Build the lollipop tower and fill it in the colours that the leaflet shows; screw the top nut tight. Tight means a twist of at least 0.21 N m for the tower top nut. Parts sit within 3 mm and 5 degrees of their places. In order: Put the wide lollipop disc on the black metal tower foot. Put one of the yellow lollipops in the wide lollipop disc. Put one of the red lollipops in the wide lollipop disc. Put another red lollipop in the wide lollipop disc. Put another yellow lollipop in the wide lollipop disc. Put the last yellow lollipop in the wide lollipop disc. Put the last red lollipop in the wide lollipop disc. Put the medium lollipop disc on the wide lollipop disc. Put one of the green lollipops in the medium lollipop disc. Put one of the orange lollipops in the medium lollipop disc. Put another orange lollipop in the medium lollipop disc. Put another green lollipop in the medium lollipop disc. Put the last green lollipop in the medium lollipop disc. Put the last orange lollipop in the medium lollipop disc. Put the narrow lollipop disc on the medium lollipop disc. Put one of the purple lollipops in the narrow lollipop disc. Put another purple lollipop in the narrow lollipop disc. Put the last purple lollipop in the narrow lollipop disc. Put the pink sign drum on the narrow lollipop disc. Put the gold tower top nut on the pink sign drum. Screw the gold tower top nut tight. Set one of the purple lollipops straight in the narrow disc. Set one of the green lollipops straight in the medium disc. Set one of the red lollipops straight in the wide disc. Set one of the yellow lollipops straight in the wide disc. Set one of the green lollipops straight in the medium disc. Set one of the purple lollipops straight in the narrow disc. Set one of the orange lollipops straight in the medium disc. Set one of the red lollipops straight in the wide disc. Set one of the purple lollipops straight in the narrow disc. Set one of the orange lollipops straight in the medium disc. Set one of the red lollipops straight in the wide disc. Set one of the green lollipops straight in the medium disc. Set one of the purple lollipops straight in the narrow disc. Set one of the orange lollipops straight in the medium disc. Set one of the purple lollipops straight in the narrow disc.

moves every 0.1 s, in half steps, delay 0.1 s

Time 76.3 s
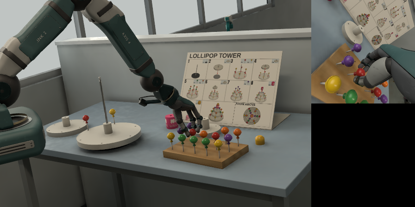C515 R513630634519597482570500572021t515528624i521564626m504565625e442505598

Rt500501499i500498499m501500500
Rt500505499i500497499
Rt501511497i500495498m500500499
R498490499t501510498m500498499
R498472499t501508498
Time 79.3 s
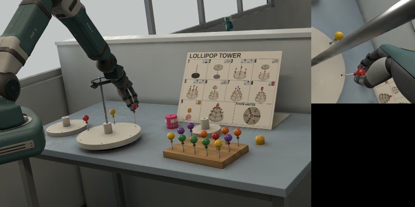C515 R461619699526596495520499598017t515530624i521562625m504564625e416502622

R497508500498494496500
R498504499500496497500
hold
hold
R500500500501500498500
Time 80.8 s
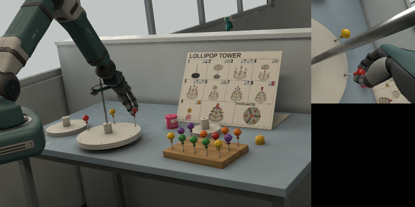C515 R461623700531595498515498599017t516530624i521562625m504563625e416504624

R500508500503498497500
R500508500
R502506501
R500504503
hold
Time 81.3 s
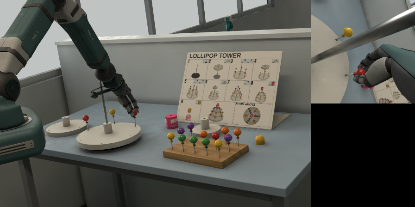C515 R461625700533594499514496599017t516530625i521562625m504563625e417505625

R500502500
hold
R502502501
R500502500
hold
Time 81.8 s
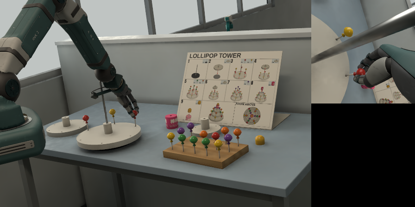C515 R461626700533594499514496599017t516530624i521561625m504563625e417506626

R500500500t500507498
hold
hold
hold
hold
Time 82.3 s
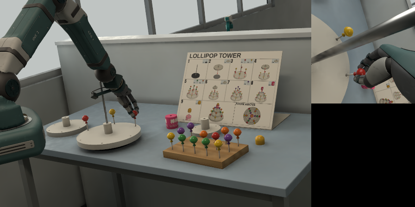C515 R461626700533594499514496599017t516530624i521561625m504563625e417506626

hold
R500500500503498497500
R500500500505496494500
R498502499505496494500
R500502500505496494500
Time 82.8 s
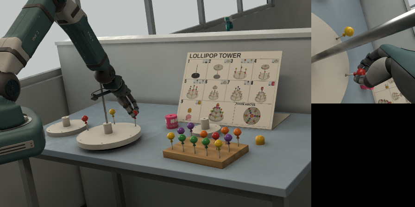C515 R461626700535593502512494599017t516530624i521561625m504563625e417506626

hold
hold
hold
hold
hold
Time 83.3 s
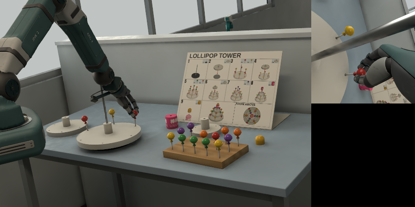C515 R461626700538593503511492599017t516530624i521561625m504563625e417506626

R500502500
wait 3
R497502500501496496500
R497502500501494493500
R497502500501494493500
R496500502504494493500
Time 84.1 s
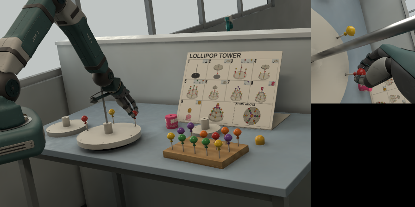C515 R461626700540592505508491599017t516531624i521561625m504563625e417506626

hold
hold
R500502500
hold
Rt500505499i500497499m500498499
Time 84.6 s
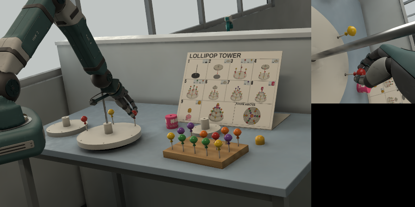C515 R460626700543590507505490599017t516531624i521561625m504563625e416506626

Rt500502500i500499500m500499500
Rt500499500i500501500m500501500
Rt500497500i500503500m500503500
Rt500495500i500505500m500505500
Rt500492500i500509500m500508500
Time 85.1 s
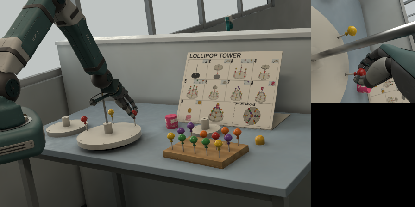C515 R460626700543590507505490599021t515528624i521563625m504565625e416506626

Rt500495500i500507500m500505500
hold
R501496498
R501482498
R501466498
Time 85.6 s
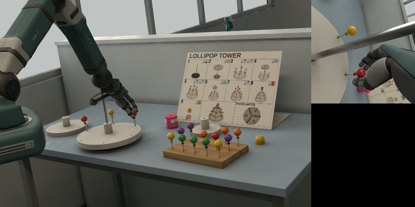C515 R460626700543590507505490599033t515523624i521571625m504571625e416506626

R504450493499502502500
R513440482499506502500
R528454464500512506500
R543478444501520508500
R560494425501526511500
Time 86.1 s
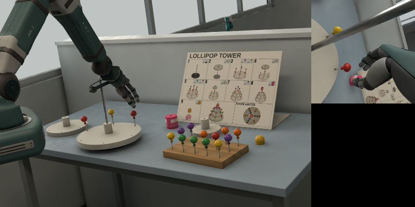C515 R464614695541591504512490599033t515523624i521571625m504571625e414498619

R571504408502532513500
R576506399502536513500
R577508398502538513500
R577508398502538513500
R577508398504538511500
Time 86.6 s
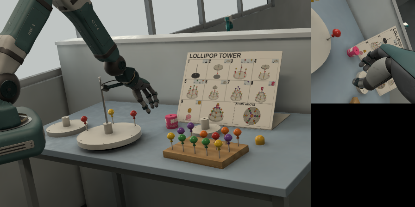C515 R482615670529596496543491590033t515523624i521571625m504571625e421495609

R579508396504538511500
R580508395505540512500
R580508395505540512500
R578508393505540510500
R578508393505540510500
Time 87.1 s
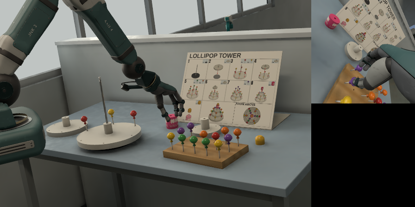C515 R501617643516598493573493568033t515523624i521571625m504571625e430495599

R578508393508540509500
R577508392506538508500
R577506392506538508500
R574508395508536509500
R569508401506534508500
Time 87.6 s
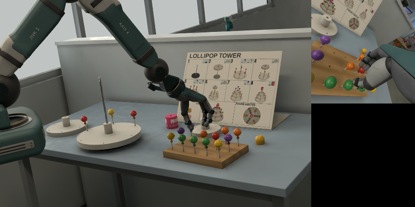C515 R520620616504600496593497537033t515523624i521571625m504571625e439498588

R556508419506528505500
R542508439505520504500
R525522461502512501500
R511534481
R504540493
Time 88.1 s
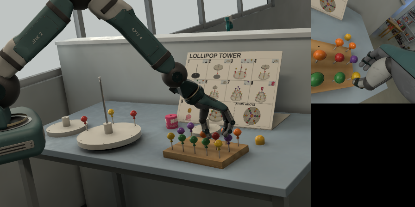C515 R531624600499600500598501518033t515523624i521571625m504571625e447503580

R503534497
R501520498
hold
hold
hold
hold
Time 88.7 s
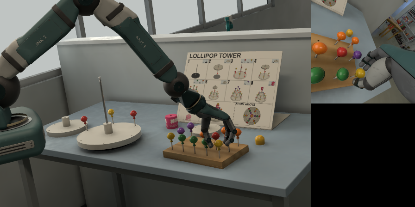C515 R531630599500600500598500518033t515523624i521571625m504571625e450508581

Rt500506500i500496500m500496500
hold
Ri500496500m500496500
Rt500505500i500496500m500496500
Rt500504500i500496500m500496500
Rt500504500i500496500m500496500
Rt500499500i499500500m500496500
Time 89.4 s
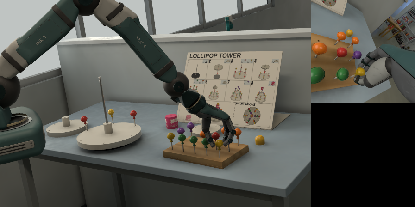C515 R531630599500600500598500518020t515530624i521565625m504565625e450508581

Rt500501500i499500500m500501500
Rt500505498i500497499m500500499
Rt501509498i500495499
R500498500t500506498i500496499
R500484500m500498500
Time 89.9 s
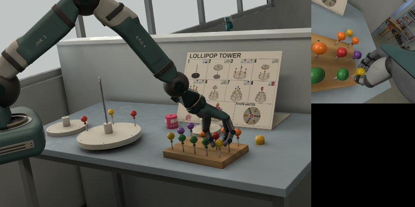C515 R531630599500600500598500518018t515531624i521565625m504564625e450508581

R499464502
R495436503
R489414509500498500500t501505499
R475410523500494500500i500496499
R459420541500490500500t501506499
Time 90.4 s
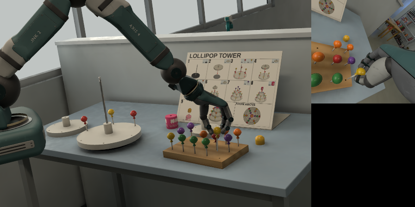C515 R530617600500600500598500519018t515531624i521564625m504564625e443500580

R439446561499486502500t501507499i500495499m500498499
R425470578500482503500
R416490586502480501500m500497499
R412502590500478500500
R411506592500476500500
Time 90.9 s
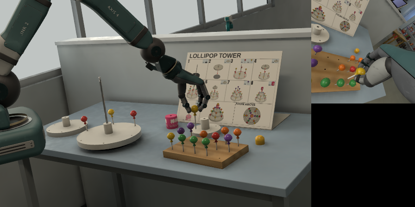C515 R514604617500600500595500532017t515532624i521564625m504564625e429489584

R411508595500474500500
R409508593500474503500
R409508593500474503500
R408506595502472501500
R408508595502472501500
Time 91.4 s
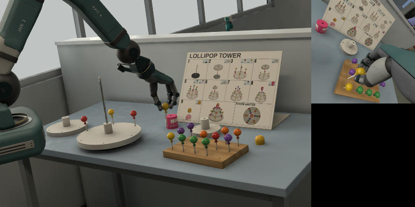C515 R491606640500600500584500554017t515531624i521564625m504563625e420486591

R408508595502472501500
R408508595502472501500
R413510589502474501500
R422516578502478501500
R442534558502484501500
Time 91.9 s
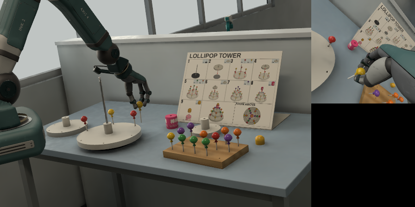C515 R468608664500600500568500573017t515531624i521564625m504563625e413486600

R463550537500490500500
R480552520500494500500
R489540509
R495522503
hold
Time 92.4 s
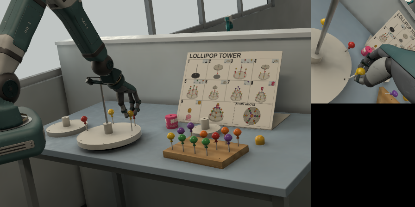C515 R460618672500600500561500579017t515531624i521564625m504563625e415492609

hold
hold
hold
R497504497503498497500
R494510498504498495500
hold
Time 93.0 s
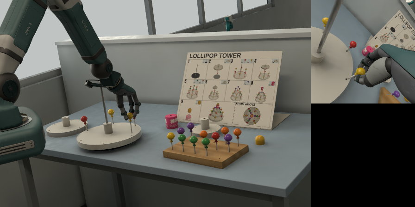C515 R459620672501600501561498579017t515531624i521564625m504563625e416493610

R498502499501500498500
hold
hold
R500506500
R500512500
